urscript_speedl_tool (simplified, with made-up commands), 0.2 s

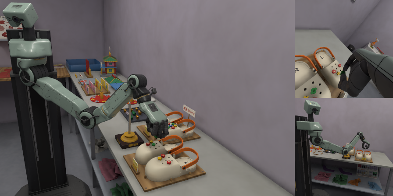R 60 494 900, 0 100 0, 66 0 -75, 3, tips 22 39 129, 24 69 131, 8 54 77, -13 50 69. Base. Camera 667, 1 33 95, 100 -4 0

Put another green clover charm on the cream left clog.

speedl(in_tool([0.000, 0.000, 0.000, 0.00, 0.00, 0.00]), a=5)
rq_move(255)
set_thumb([0.000, 0.000, 0.000])
set_index([0.000, 0.000, 0.000])
set_middle([0.000, 0.000, 0.000])
set_ring([0.000, 0.000, 0.000])
set_base([0.092, -0.001, -0.12])
